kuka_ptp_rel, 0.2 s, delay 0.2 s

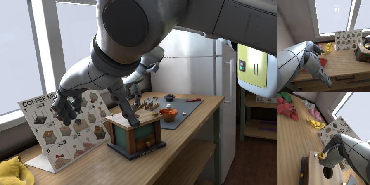R joints 96 52 -94 117 -123 67 -89, 558 -83 196, -1 -1 -100, 100 9 -1, 9, tips 16 32 134, 16 67 135, 7 48 68, -11 46 60. L joints 23 80 0 105 110 -67 12, 582 419 342, -9 -50 -86, -94 33 -10, 104, tips 9 10 133, 25 -112 135, 6 -113 135, -11 -113 131. Torso joints 751. Base. Camera 514 845 473, 0 -97 -23, -100 2 -8

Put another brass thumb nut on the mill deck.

R: PTP_REL {A1 0.08, A2 -0.27, A3 -0.25, A4 -0.10, A5 -0.31, A6 -0.19, A7 0.23}
R: GRIP(0.0)
R: SET_thumb({thumb_x -0.9, thumb_y 0.4, thumb_z -0.1})
L: PTP_REL {A1 0.01, A2 0.04, A3 0.07, A4 -0.05, A5 0.08, A6 -0.06, A7 -0.02}
